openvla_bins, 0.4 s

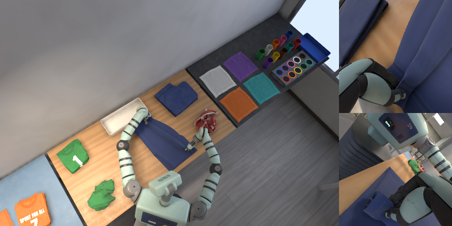R 143 296 1894, -29 53 80, -70 45 -56, 0, tips 9 25 104, 17 36 103, 3 39 106. L -196 60 1979, -36 56 75, -67 41 -62, 1, tips 14 -33 104, 17 -48 105, 4 -46 105. Base. Camera 2662, 5 -39 -92

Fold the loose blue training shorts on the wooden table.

104 126 83 127 128 131 0 128 128 128 128 128 128 128 128 128 120 128 112 132 137 128 0 128 128 128 128 128 128 128 128 128 128 128 128
